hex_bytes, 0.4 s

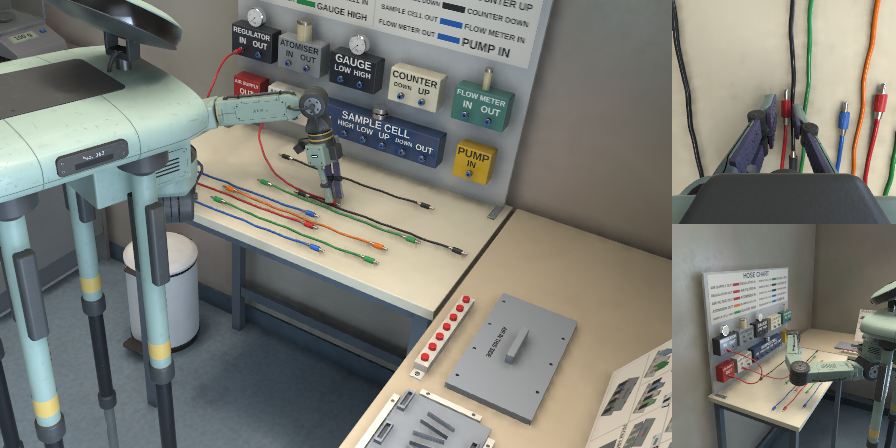R 62 954 1619, 25 96 -15, -50 0 -86, 20. Base. Camera 984, 4 54 84, 100 -8 0

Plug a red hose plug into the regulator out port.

7E977782881B80079DD64800800800
